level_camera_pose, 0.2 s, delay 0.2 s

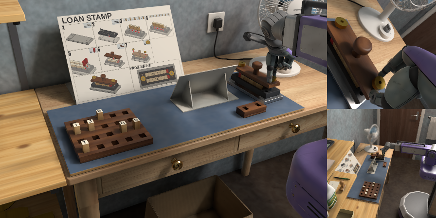R 370 470 1037, 0 100 -2, 57 2 82, 11, tips 16 25 122, 15 69 123, 7 33 70, -8 28 65, -17 31 56. Base. Camera 566, 1 50 87, 100 -1 0
R592617509500600498557502582011t500500500i500500500m500500500r500500500l500500500 B500500500

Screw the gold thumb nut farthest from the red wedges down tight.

R593617509499600499474500596014t500498500i500501500m500502506r500501507l500500505
